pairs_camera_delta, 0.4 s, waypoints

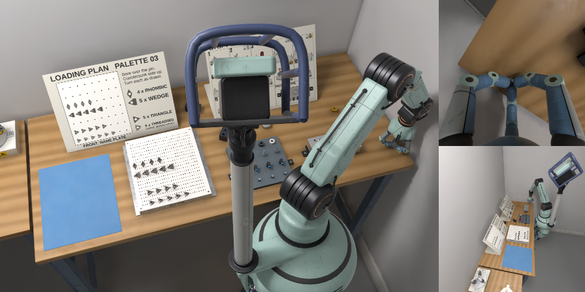R 640 -3 1679, 1 56 83, -49 -72 49, 8, tips 0 -12 132, 10 6 132, -10 5 132. Base. Camera 1409, -1 -56 -83

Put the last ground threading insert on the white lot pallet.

position x=-39 y=-36 z=-71 rotation rx=-0.2 ry=-0.3 rz=-0.7 grip=-8 thumb thumb_x=+0 thumb_y=+3 thumb_z=-2 index index_x=-4 index_y=-2 index_z=-3 middle middle_x=+4 middle_y=-2 middle_z=-3 | base forward=+0 left=+0 turn_left=+0.0
